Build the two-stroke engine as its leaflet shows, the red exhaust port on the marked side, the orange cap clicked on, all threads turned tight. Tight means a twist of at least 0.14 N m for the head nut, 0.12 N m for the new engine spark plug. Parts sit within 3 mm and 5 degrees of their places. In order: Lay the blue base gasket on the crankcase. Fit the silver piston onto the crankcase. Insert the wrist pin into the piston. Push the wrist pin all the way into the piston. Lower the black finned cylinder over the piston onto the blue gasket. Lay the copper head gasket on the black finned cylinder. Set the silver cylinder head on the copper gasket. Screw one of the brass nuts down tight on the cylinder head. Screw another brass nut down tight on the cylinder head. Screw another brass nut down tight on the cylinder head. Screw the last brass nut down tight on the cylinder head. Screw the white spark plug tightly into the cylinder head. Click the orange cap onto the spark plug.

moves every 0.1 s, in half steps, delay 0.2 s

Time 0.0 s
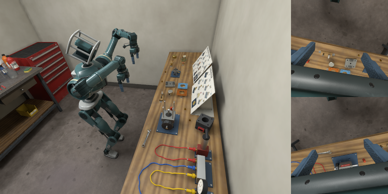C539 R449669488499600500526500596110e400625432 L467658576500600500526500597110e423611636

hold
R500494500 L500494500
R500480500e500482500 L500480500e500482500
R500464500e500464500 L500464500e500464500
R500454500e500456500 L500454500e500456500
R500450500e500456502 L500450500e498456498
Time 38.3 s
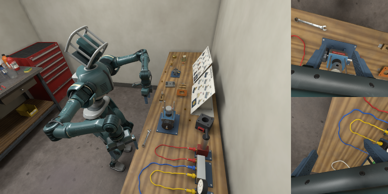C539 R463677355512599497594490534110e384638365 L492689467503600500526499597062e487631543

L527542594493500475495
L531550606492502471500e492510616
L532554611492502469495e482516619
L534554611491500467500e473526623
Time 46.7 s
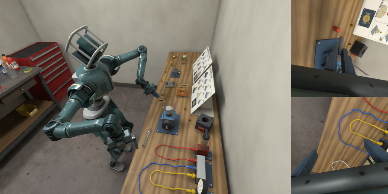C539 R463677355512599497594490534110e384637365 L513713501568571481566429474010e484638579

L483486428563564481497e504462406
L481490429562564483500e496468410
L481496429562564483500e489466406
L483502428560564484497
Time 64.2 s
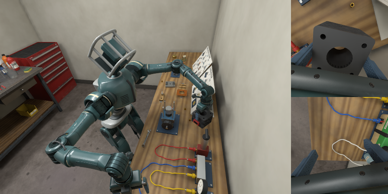C539 R476677308511599494599490510110e401637337 L583704435500600500588500548104e549638501

L419408440500556500500e483454469
L415412437498558501500e480458461
L414418436498558501500e477464455
L413428434500560500500e474468448
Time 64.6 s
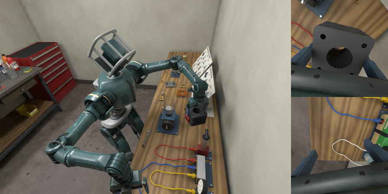C539 R476677308511599494599490510110e401638337 L568687424500600501599500513104e547630497

L414440436500560500500e472474445
L426458445500552500500e474482453
L442480457499540498500e480492461
L462496473500526500500e487500477
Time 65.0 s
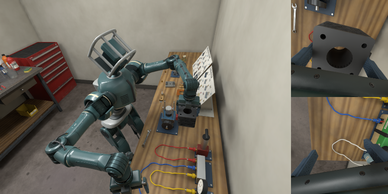C539 R476677308511599494599490510110e401638337 L548673408500600501593500464104e540623483

L479502487498514501500e495502487
L493500495e500502496
Le500498500
L501496502500500500500
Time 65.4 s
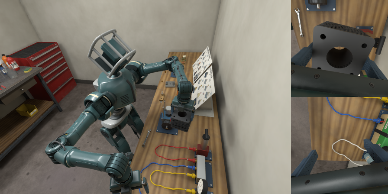C539 R476677308511599494599490510110e401638337 L542673404500600500588500452104e539623479

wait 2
L498494501
hold
B496501504
B485505514
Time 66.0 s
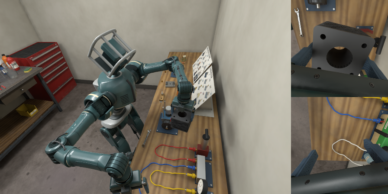C539 R476677308511599494599490510110e401637337 L542674404500600500588500452104e539623479

B470511528
B457515540
B450518547
B449518548
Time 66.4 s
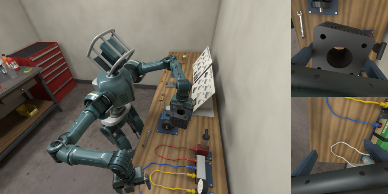C539 R478678314511599495598490514110e402637341 L541674413500600501590500456104e534623489

B452516545
B462512536
B476508524
hold
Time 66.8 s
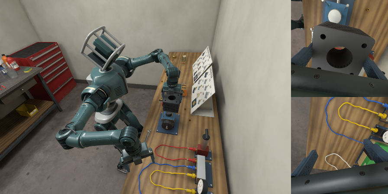C539 R483677340511599496595490528110e405637354 L531673446500600500595500469104e514623519

hold
hold
hold
hold
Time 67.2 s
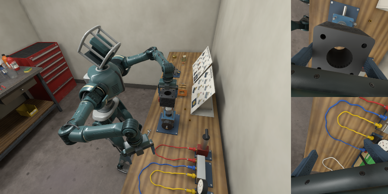C539 R484677346512599497594490532110e405637358 L528673455500600500596500473104e508623528

hold
hold
hold
hold
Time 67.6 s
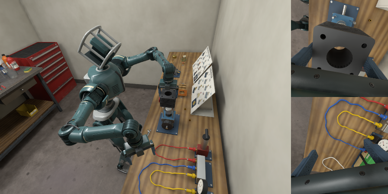C539 R485677346512599497594490532110e405637357 L528673455500600500596500473104e508623527

L500502508
L503512516
L507520523
L505524526
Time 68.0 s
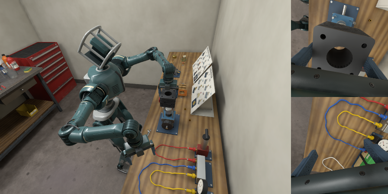C539 R484677346512599497594490532110e405637357 L528674455500600500596500473104e508624528

L504520522
L502516514
L502512506
L500512500
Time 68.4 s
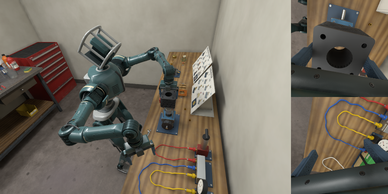C539 R485677346512599497594490532110e405637357 L529680460500600500596500473104e510626533

L498518499
L498526499
L500532500e503512497
L500530500e503510497
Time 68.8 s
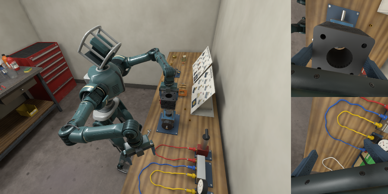C539 R484677346512599497594490532110e405637357 L529685461500600500596500473104e511630534

L498524499e503510497
L498516501e503508495
L498512501e501506498
L498506501e501504498
